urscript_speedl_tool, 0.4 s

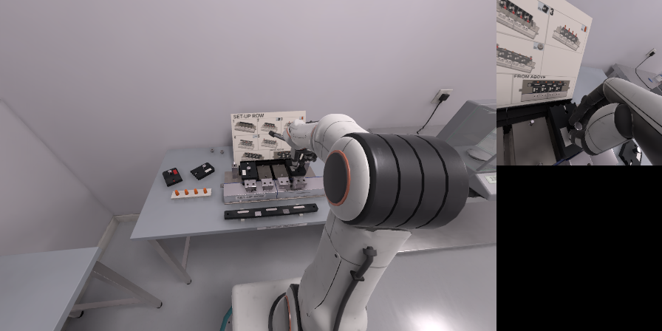R 243 564 634, 1 100 5, 65 -4 76, 6, tips 22 52 176, 34 79 178, 9 80 178, -14 61 79, -31 59 72. Base. Head -6 42. Camera 1501, 0 67 74, 100 0 0

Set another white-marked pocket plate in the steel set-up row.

speedl(in_tool([-0.001, 0.000, 0.009, 0.00, 0.00, 0.00]), a=5)
rq_move(238)
set_thumb([-0.001, -0.021, 0.005])
set_index([0.003, 0.017, 0.004])
set_middle([0.001, 0.015, 0.005])
set_ring([0.000, 0.000, 0.000])
set_little([0.000, 0.000, 0.000])
set_base([0.000, 0.000, 0.000])
set_head([0.00, 0.00])
